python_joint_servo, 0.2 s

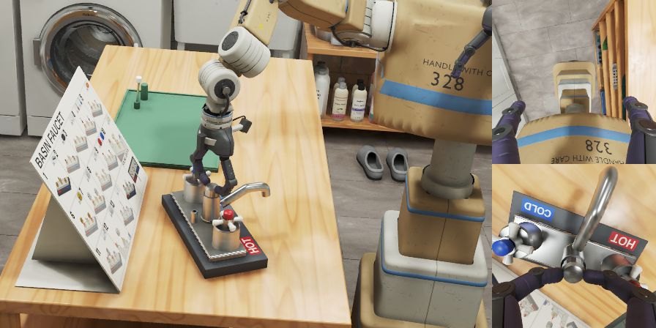R joints -50 139 15 73 -52 40 70, 425 -525 970, 0 0 -100, 68 74 0, 22, tips 0 -20 130, 0 18 129. L joints 166 -12 -124 82 -29 78 -61, 284 -8 1226, 0 0 -100, 0 -100 0, 126, tips 0 75 146, 0 -74 147. Torso joints 504. Base. Camera 1813 -330 1810, -87 -8 -48, -14 99 8
right.servo_j([-0.874, 2.433, 0.270, 1.276, -0.901, 0.696, 1.221])
right.gripper.move(0.022)
right.move_thumb(0.000, -0.020, 0.130)
right.move_index(0.000, 0.018, 0.129)
left.servo_j([2.905, -0.213, -2.159, 1.434, -0.505, 1.365, -1.072])
left.gripper.move(0.126)
left.move_thumb(0.000, 0.075, 0.146)
left.move_index(0.000, -0.074, 0.147)
torso.move(0.504)
base.move(0.000, 0.000, 0.000)

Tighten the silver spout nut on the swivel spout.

right.servo_j([-0.877, 2.421, 0.292, 1.278, -0.921, 0.679, 1.299])
right.gripper.move(0.007)
right.move_thumb(0.000, -0.003, 0.119)
right.move_index(0.000, -0.007, 0.114)
left.servo_j([2.905, -0.213, -2.160, 1.433, -0.504, 1.365, -1.072])
